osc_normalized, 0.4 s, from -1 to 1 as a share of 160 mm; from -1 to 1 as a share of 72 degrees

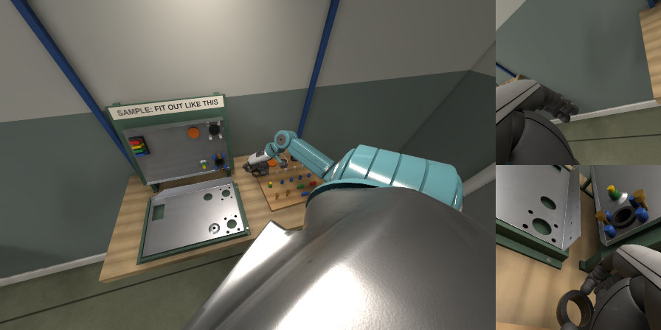R 375 -466 61, -1 -1 -100, 87 50 -1, 24, tips 17 20 107, 17 73 108, 6 45 63. L 362 302 255, 0 0 -100, -100 0 0, 96, tips 15 12 123, 21 -106 124, 4 -106 125. Base. Head -50 46. Camera 84 -61 633, 45 -53 -72, -76 -65 0

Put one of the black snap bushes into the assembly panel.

[0.141, 0.566, -0.005, 0.001, 0.001, 0.185, 0.82, 0.000, 0.000, 0.000, 0.000, 0.000, 0.000, 0.000, 0.000, 0.000, 0.000, 0.000, 0.000, 0.000, 0.000, 0.000, -1.00, 0.000, 0.000, 0.000, 0.000, 0.000, 0.000, 0.000, 0.000, 0.000, 0.000, 0.000, 0.000, 0.000, 0.000]
